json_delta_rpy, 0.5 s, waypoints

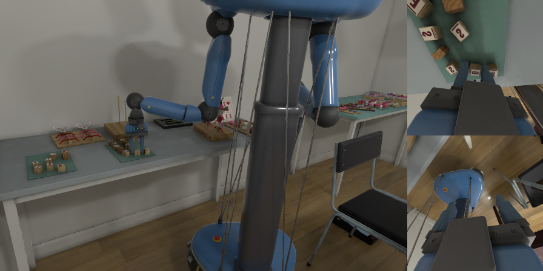R 219 -215 93, 0 0 -100, 0 -100 0, 94. L 57 557 28, 0 -1 -100, 20 -98 1, 32. Base. Camera -1075 376 512, 94 -10 -34, -8 -99 6

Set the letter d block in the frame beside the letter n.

{"right": {"position": {"x": 0.1, "y": -0.1, "z": -0.1}}, "left": {"position": {"x": 0.0, "y": -0.1, "z": 2.4}, "grip": 0.19}, "base": {"forward": 0.0, "left": 0.1, "turn_left": 0.0}}
